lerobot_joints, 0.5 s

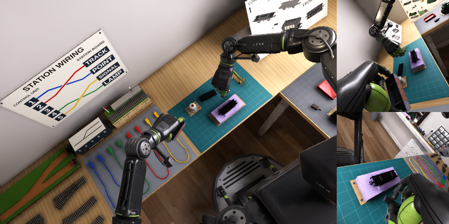R joints 84 20 -111 60 -41 71 77, 483 -73 813, -3 4 -100, -61 79 5, 3, tips 18 33 107, 19 57 108, 6 45 62, -10 42 56, -22 42 51. L joints 51 72 -53 115 107 -53 -37, 414 208 941, 7 -19 -98, -36 91 -20, 58, tips 15 4 124, 15 -93 127, 7 -45 63, -10 -43 56, -22 -42 51. Torso joints 398. Base. Camera 151 237 1825, 36 -4 -93, -51 -84 -16
{"right_j1.pos": 83.6, "right_j2.pos": 20.5, "right_j3.pos": -110.6, "right_j4.pos": 60.3, "right_j5.pos": -41.3, "right_j6.pos": 71.2, "right_j7.pos": 76.6, "right_grip.pos": 3, "right_thumb_x.pos": 18.1, "right_thumb_y.pos": 33.0, "right_thumb_z.pos": 106.9, "right_index_x.pos": 18.6, "right_index_y.pos": 57.4, "right_index_z.pos": 108.4, "right_middle_x.pos": 6.3, "right_middle_y.pos": 45.3, "right_middle_z.pos": 62.4, "right_ring_x.pos": -10.2, "right_ring_y.pos": 42.4, "right_ring_z.pos": 55.8, "right_little_x.pos": -22.0, "right_little_y.pos": 41.9, "right_little_z.pos": 50.7, "left_j1.pos": 51.1, "left_j2.pos": 71.6, "left_j3.pos": -53.0, "left_j4.pos": 115.3, "left_j5.pos": 106.7, "left_j6.pos": -53.2, "left_j7.pos": -37.1, "left_grip.pos": 60, "left_thumb_x.pos": 15.0, "left_thumb_y.pos": 3.8, "left_thumb_z.pos": 124.5, "left_index_x.pos": 15.0, "left_index_y.pos": -93.1, "left_index_z.pos": 126.5, "left_middle_x.pos": 6.6, "left_middle_y.pos": -44.7, "left_middle_z.pos": 62.8, "left_ring_x.pos": -10.2, "left_ring_y.pos": -42.6, "left_ring_z.pos": 55.9, "left_little_x.pos": -22.1, "left_little_y.pos": -41.7, "left_little_z.pos": 50.6, "t1.pos": 398.2, "forward.pos": 0.0, "left.pos": 0.0, "turn_left.pos": 0.0}

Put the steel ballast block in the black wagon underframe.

{"right_j1.pos": 84.5, "right_j2.pos": 15.0, "right_j3.pos": -110.6, "right_j4.pos": 59.2, "right_j5.pos": -44.1, "right_j6.pos": 82.3, "right_j7.pos": 65.6, "right_grip.pos": 0, "right_thumb_x.pos": 18.0, "right_thumb_y.pos": 37.3, "right_thumb_z.pos": 104.2, "right_index_x.pos": 19.4, "right_index_y.pos": 52.6, "right_index_z.pos": 105.9, "right_middle_x.pos": 6.3, "right_middle_y.pos": 44.5, "right_middle_z.pos": 62.8, "right_ring_x.pos": -10.5, "right_ring_y.pos": 42.8, "right_ring_z.pos": 55.7, "right_little_x.pos": -21.5, "right_little_y.pos": 41.4, "right_little_z.pos": 50.8, "left_j1.pos": 51.2, "left_j2.pos": 71.6, "left_j3.pos": -53.0, "left_j4.pos": 115.4, "left_j5.pos": 106.7, "left_j6.pos": -53.2, "left_j7.pos": -37.1, "left_grip.pos": 45, "left_thumb_x.pos": 15.5, "left_thumb_y.pos": -6.4, "left_thumb_z.pos": 126.0, "left_index_x.pos": 15.5, "left_index_y.pos": -83.9, "left_index_z.pos": 128.1, "left_middle_x.pos": 6.6, "left_middle_y.pos": -44.7, "left_middle_z.pos": 62.8, "left_ring_x.pos": -10.6, "left_ring_y.pos": -42.1, "left_ring_z.pos": 56.4, "left_little_x.pos": -21.6, "left_little_y.pos": -41.7, "left_little_z.pos": 50.9, "t1.pos": 398.2, "forward.pos": 0.1, "left.pos": 0.0, "turn_left.pos": 0.0}
